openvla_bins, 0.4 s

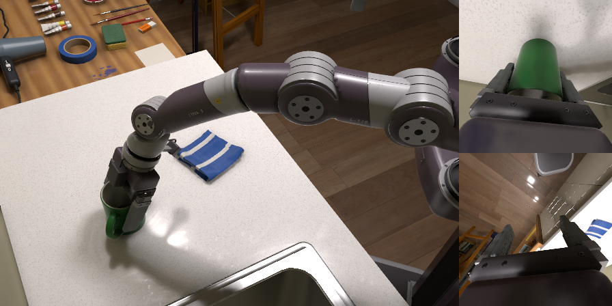R 294 -359 1093, -5 65 76, -29 72 -64, 94. L -216 109 960, -39 76 52, 56 64 -52, 83. Camera 857, 5 -65 -76

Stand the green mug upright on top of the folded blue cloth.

128 128 128 128 128 128 255 142 106 123 128 128 128 199
